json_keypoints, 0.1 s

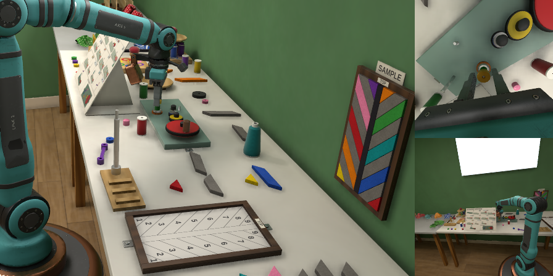R 574 66 67, 0 0 -100, -65 -76 0, 36. Base. Camera -343 -1340 690, 58 71 -41, 79 -60 8
{"arm": {"points": [574.0, 65.9, 186.9, 592.4, 87.6, 67.0, 556.1, 44.8, 66.8]}, "base": [0.0, 0.0, 0.000]}

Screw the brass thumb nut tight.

{"arm": {"points": [574.8, 66.3, 186.8, 586.0, 92.4, 66.9, 563.6, 40.9, 66.7]}, "base": [-0.1, 0.0, 0.000]}
